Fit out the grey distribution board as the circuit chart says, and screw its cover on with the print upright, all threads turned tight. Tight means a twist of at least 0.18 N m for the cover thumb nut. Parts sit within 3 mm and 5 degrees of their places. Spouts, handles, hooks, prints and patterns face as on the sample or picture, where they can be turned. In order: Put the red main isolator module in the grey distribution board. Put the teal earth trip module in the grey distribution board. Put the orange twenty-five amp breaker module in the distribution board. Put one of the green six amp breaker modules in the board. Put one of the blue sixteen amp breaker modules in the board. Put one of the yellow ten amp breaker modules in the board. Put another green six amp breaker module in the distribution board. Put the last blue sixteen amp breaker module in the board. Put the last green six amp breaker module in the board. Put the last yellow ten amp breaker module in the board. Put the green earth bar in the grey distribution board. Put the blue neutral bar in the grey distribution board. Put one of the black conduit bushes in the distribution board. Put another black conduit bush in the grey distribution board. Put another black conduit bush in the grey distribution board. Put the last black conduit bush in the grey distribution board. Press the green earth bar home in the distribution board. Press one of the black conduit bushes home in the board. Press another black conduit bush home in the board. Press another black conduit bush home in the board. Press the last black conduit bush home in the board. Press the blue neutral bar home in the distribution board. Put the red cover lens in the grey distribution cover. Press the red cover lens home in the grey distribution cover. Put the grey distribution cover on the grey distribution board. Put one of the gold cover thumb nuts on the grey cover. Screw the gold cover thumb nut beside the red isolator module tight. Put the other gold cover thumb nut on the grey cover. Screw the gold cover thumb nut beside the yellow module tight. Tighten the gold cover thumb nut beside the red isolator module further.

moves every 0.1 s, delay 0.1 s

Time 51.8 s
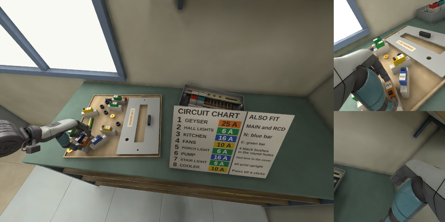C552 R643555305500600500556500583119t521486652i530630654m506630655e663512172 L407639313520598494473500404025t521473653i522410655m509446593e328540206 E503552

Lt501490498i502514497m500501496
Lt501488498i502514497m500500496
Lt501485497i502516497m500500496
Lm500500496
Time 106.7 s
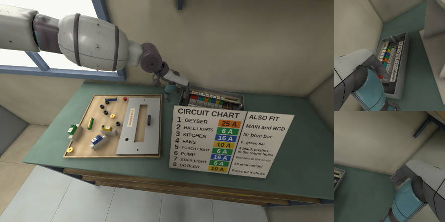C552 R643555305499600500556500583119t521486652i530630654m506630655e663512172 L515619360500600500403500478046t521488653i521397654m509446592e390523322 E503552

L459501482499528501500e469530482
L455501478498532501500e471527481
L452501475498536500500e477521483
L451501474499538500500e480515484
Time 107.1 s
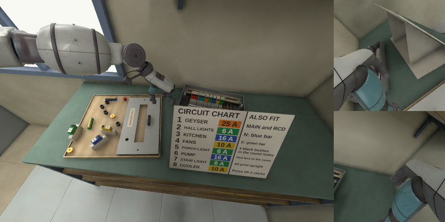C552 R643555305499600500556500583119t521486652i530630654m506630655e663512172 L497619353500600501402500519046t521488653i521396654m509446592e375534314 E503552

L452501473499539501500e486510488
L453501473498539502500e491505492
L455501473498539502500e493501494
L455502472498540501500e495499495
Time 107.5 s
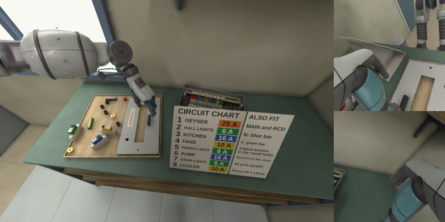C552 R643555305499600500556500583119t521486652i530630654m506630655e664512172 L476619342501600501428500569046t521488653i521396654m509446592e368538307 E503552

L455501472499540501500e493497493
L455500473499540502500e493497493
L455501474499540502500e492497492
L454501476499540502500e490496489
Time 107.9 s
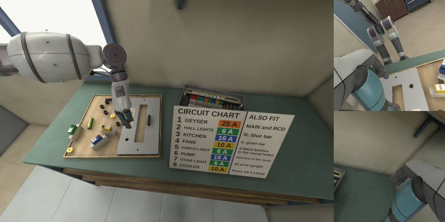C552 R643555305499600500556500583119t521486652i530630654m506630655e663512172 L456619330502600501479500598046t521488653i521396654m509446592e363538303 E503552

L452506476499540502500e488498486
L451514478500539502500e485502482
L453520481500536502500e482505479
L457521485500531502500e484506479
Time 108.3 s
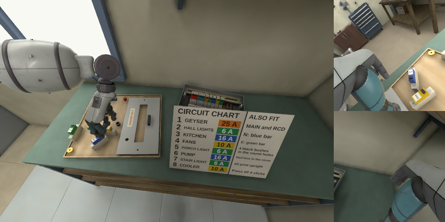C552 R643555305499600500556501583119t521486652i530630654m506630655e663512172 L436622320502600500537499593046t521488653i521396654m509446592e356537295 E503552

L466519489500524502500e488505483
L478512494500515502500
L489507497500507502500
hold
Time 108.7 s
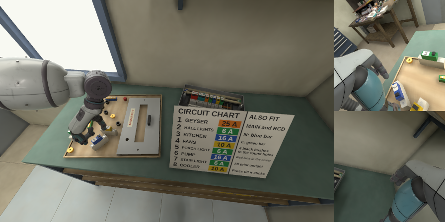C552 R643555305499600500556500583119t521486652i530630654m506630655e664512173 L421630316502600500567499574046t521488653i521396654m509446592e350539288 E503552

L499501500500501501500
hold
hold
hold
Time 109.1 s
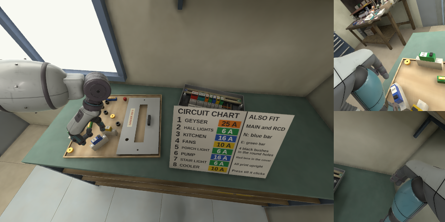C552 R643555305499600500556500583119t521486652i530630654m506630655e663512172 L420630315500600500569500572046t521488653i521396654m509446592e349539287 E503552

L500507500t500497500i500502500
L500514500t500494500i500506500
L500518500t500491500i500509500
L499518501t500489500i500510500
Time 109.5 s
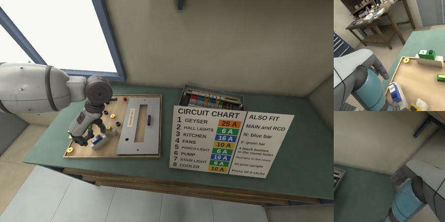C552 R643555305500600500556500583119t521486652i530630654m506630655e663512173 L420634315500600500569500573040t521484653i521401654m509446592e350541288 E503552

L500514500t500489500i501510500
L500508500500500499500t500491500i500505500
Lt500498500i500504500
L500501500t500501500
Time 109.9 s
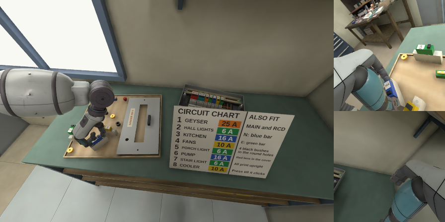C552 R643555305500600500556500583119t521486652i530630654m506630655e663512172 L420639315501600499569500573024t521473653i522410655m509446592e351543289 E503552

Lt501495499i501509499m500500498
Lt501487497i502514497m500501496
Lt501486497i502515497
Lt501484497i502517497m500500496
Lm500500496
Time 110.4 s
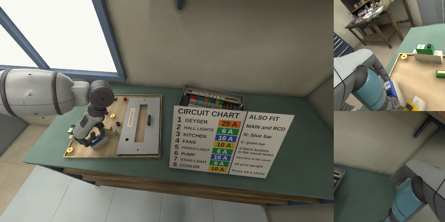C552 R643555305500600500556500583119t521486652i530630654m506630655e663512172 L420639315501600499569500573022t521472653i522412654m509446589e351543288 E503552

L500500500m500500496
Lm500500496
hold
Lm500500496
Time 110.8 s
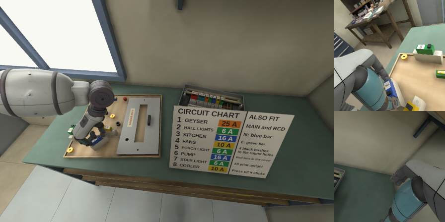C552 R643555305499600500556500583119t521486652i530630654m506630655e663512173 L420639315501600499569500573022t521472653i522413655m509446584e350543289 E503552

hold
hold
L500494500m500498498
L500486500500499500500
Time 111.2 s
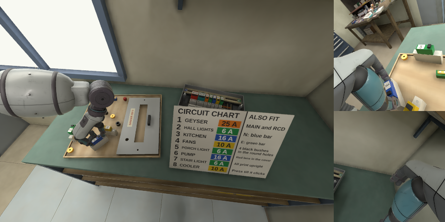C552 R643555305499600500556500583119t521486652i530630654m506630655e663512173 L420639315501600499569500573022t521472653i522413655m509446580e350543289 E503552

L501473500e497487496
L503461501500497500500e497483496
L508456505500489500500e501484500
L515460508499481500500e504487505
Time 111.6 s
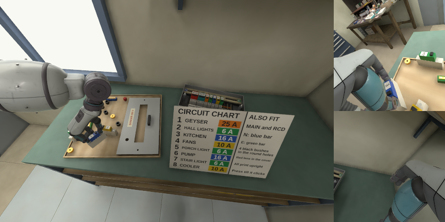C552 R643555305500600500556500583119t521486652i530630654m506630655e663512172 L421628316501600500567499574023t521472653i522413655m509444579e349539287 E503552

L524472514499472500500e510492513
L531485518499465500500e511496516
L536495521499461500500e513500518
L540498522500459500500e512502516
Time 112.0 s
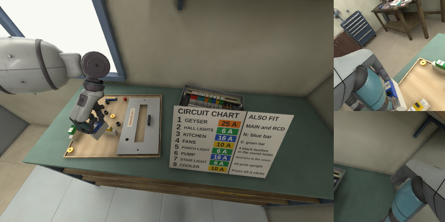C552 R643555305500600500556500583119t521486652i530630654m506630655e663512173 L430616321500600500533500594023t521472653i522413655m509444579e352535291 E503552

L542500522500459499500e510503513
L543500522500459499500e508503510
L545501523500459499500e509503510
L548501524500460498500e508502509
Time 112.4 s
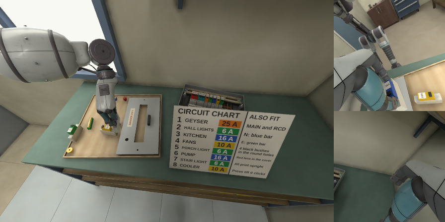C552 R643555305500600500556500583119t521486652i530630654m506630655e663512172 L448615329499600499474500597023t521472653i522413655m509444579e358535297 E503552

L551501525501462498500e509502510
L553501525501463499500e511501512
L555499526501463499500e515498515
L557500526501464498500e518496517
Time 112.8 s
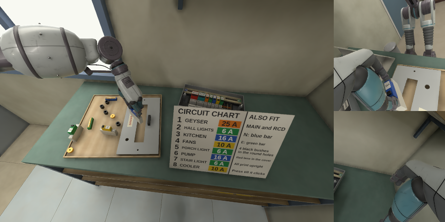C552 R643555305500600500556500583119t521486652i530630654m506630655e663512172 L470615340499600499426500567023t521472653i522413655m509444579e363535303 E503552

L560500526501467498500e522492520
L561501525501469498500e529488524
L563500524502470499500e537481527
L564500524502471499500e543475528
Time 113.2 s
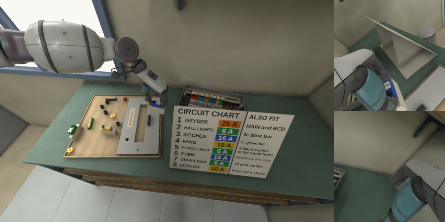C552 R643555305500600500556500583119t521486652i530630654m506630655e664512173 L495615350499600498403500523023t521472653i522413655m509444579e375531313 E503552

L565500522502473499500e552470529
L564500521502475499500e559464527
L561499519502477499500e564461523
L558499516502478499500e565468519
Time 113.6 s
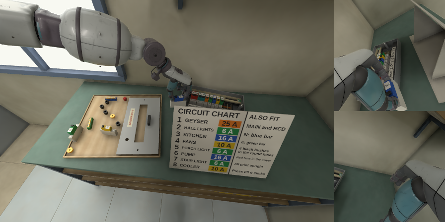C552 R643555305500600500556501583119t521486652i530630654m506630655e663512172 L522615360499600498402499483023t521472653i522413655m509444579e397518325 E503552

L558500515502478499500e556495518
L559501514501477499500e547520518
L561500515502475499500e553524517
L565498515502473499500e564515514
